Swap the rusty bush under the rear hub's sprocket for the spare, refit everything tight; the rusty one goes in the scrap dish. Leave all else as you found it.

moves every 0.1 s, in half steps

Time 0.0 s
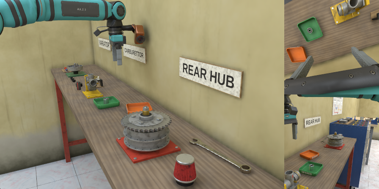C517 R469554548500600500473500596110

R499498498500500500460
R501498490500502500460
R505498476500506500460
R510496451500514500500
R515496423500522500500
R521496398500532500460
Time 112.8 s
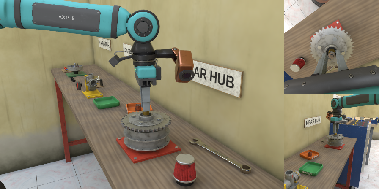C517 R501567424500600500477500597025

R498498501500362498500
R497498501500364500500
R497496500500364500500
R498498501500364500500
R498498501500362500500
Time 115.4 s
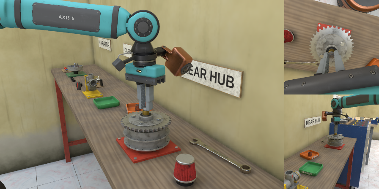C517 R501567424500600500432500573016

R497496500500638500500
R497496500500636500500
R497496501500636500500
R496496501500636500500
R496496500500638500500
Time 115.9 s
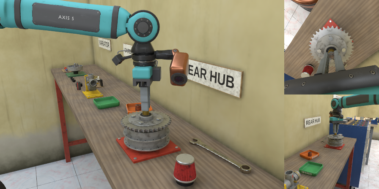C517 R501567424500600500528500596016

R496496501500638500500
R496496502500638500500
R497496499500636500500
R497496500500636500500
R497496501500636500500
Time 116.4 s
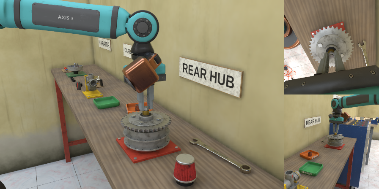C517 R501567424500600500597500525016

R497496501500638500500
R498496502500638500500
R496496500502638500500
R496496501502636499500
R498496501503636501500
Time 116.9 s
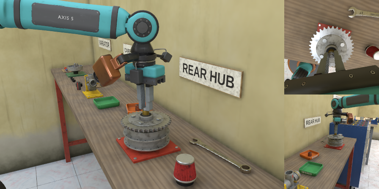C517 R501567424501600500570499429016

R497496500501636502500
R497496500502612501500
R497496501500568500500
R498496501500528500500
hold
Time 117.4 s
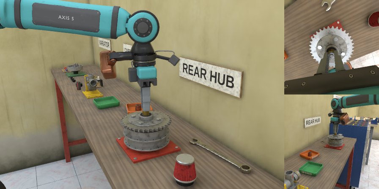C517 R501567424500600500516500401016

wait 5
R498494500
hold
hold
R498494502500500500510
R498494502500500500509
hold
R498498500
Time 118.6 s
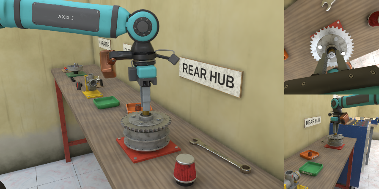C517 R501567424500600500516500401025

R498498500500474500500
R498498500500430500500
R498498500500390500500
R497498501500370500500
R497498501500364500500
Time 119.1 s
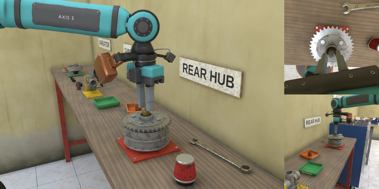C517 R501567424500600500564500423025

R497498500500362500500
R497498500499362498500
R498498501499362498500
R498496500500364498500
R498498500500364500500
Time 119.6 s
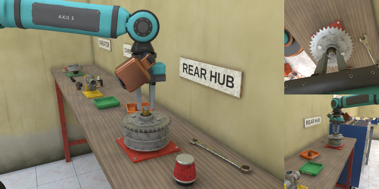C517 R501567424500600500596500526025

R498498500500364500500
R497498501500362500500
R497496501499362497500
R497496500500362497500
R497498499501364497500
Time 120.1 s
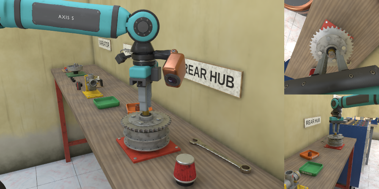C517 R501567424500600500526500597025

R498498501500364500500
R498498502500364500500
R498498502500362500500
R498498501501362498500
R498498499501362498500
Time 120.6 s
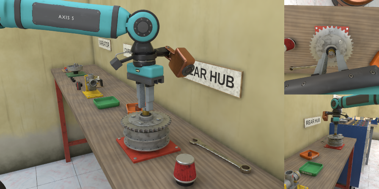C517 R501567424500600500430500571025

R497496500500364500500
R497498500500364500500
R498498501501364502500
R498498501501362502500
R498498500500362500500
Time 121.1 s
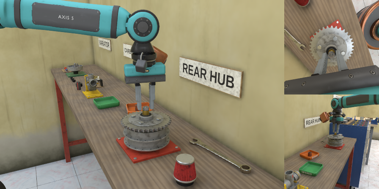C517 R501567424500600500403500476025

R498498500500380500500
R497496501500422500500
hold
hold
R497498500
hold
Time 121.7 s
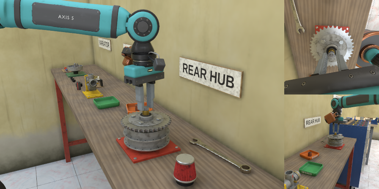C517 R501567424500600500423500436025

hold
hold
R498498499
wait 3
R497498500500500500475
hold
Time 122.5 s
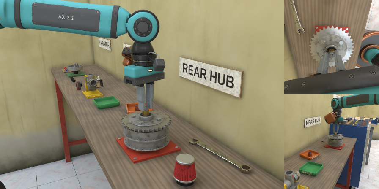C517 R501567423500600500423500436018

hold
hold
R497498500500504500500
R497498500500538500500
R497498500500582500500
R497498500500620500500
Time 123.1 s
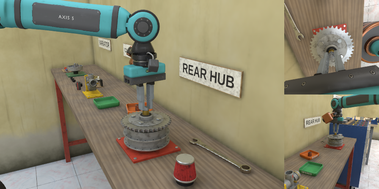C517 R501567424500600500408500461016

R497498501500634500500
R496498499500636500500
R496498500500636500500
R496498500500638500500
R496498499500638500500
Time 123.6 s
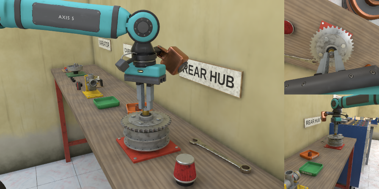C517 R501567424500600500419500559016

R497498499500638500500
R497498500500636500500
R497498500500636500500
R497498501500638500500
R496498499500638500500
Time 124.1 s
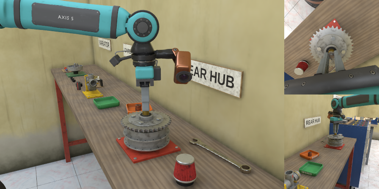C517 R501567424500600500500500600016

R496498500500638502500
R496498499500636502500
R497498499499636503500
R497498500498638501500
R497498500499638501500
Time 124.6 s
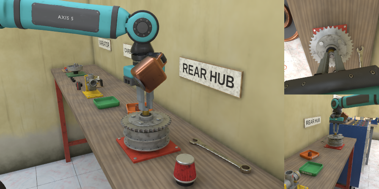C517 R501567424501600500591499541016

R497498501499634502500
R496498499499614502500
R496498500500588502500
R496498500500568502500
R496498501500560502500
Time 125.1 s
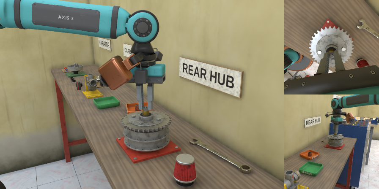C517 R501567424500600500595500468016

R496498499501560502500
R497498499500560500500
R497498499500560500500
R497498499500558500500
R497498500500544500500
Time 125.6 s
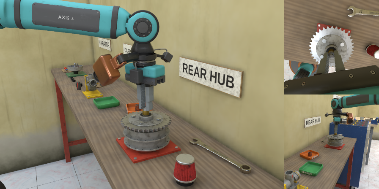C517 R501567424500600500572500431016

hold
hold
hold
R497498500500502500513
hold
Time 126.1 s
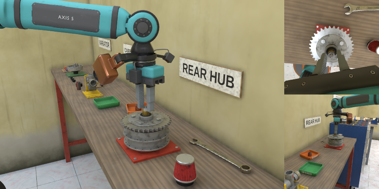C517 R501567423500600500568500427030

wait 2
R499496501
R499486501
R497472500500500500540
R496446499
R491426498
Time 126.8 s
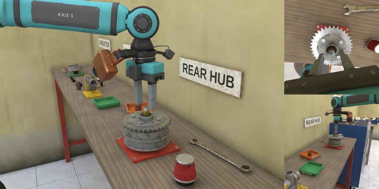C517 R501563423500600500568500426055

R477410493
R461404483
R441404473
R426410468
R422418467
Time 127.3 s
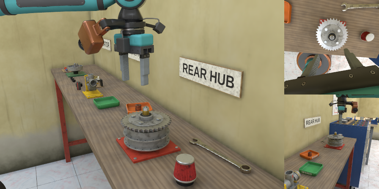C517 R494546420500600500568500426070

R428430469
R444446475
R458460483
R476476491
hold
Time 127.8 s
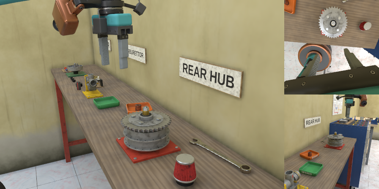C517 R481532414500600500568500426070

hold
hold
hold
hold
hold
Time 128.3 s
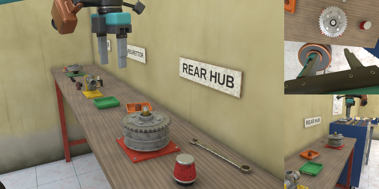C517 R481532414500600500568500426070

hold
hold
hold
hold
hold
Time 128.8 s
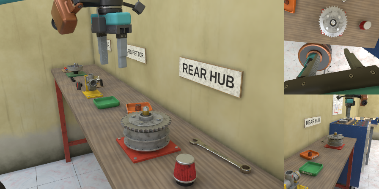C517 R481532414500600500568500426070

done
